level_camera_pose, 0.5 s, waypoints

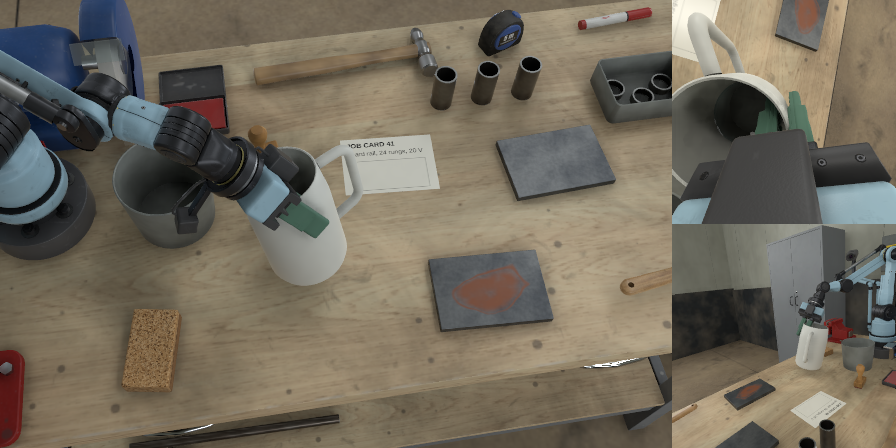R -29 787 451, 60 80 -1, 45 -35 -82, 13. Camera 967, 0 87 49, 100 0 0
R493697363560580499545465418013

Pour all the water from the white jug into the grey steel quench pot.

R486691374570570513562449441000
